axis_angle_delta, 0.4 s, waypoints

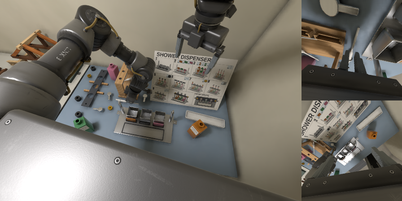R 477 -19 392, 0 0 -100, -44 -90 0, 110. L 460 267 41, -4 40 -91, -99 -11 0, 15. Base. Camera 117 20 678, 50 15 -85, 29 -96 0

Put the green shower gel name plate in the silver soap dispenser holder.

right position: -0.1 0.0 0.1
left position: -2.5 5.2 7.1; rotation: -0.99 -0.10 -0.01 17.7
